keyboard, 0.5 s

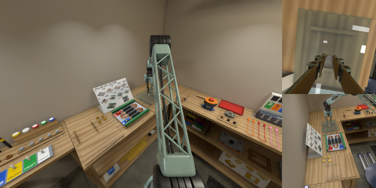R 104 651 1052, 0 100 1, 72 1 -70, 27. Base. Camera 759, 0 53 85, 100 0 0

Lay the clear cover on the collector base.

> a81 r12 s97 e1 x27
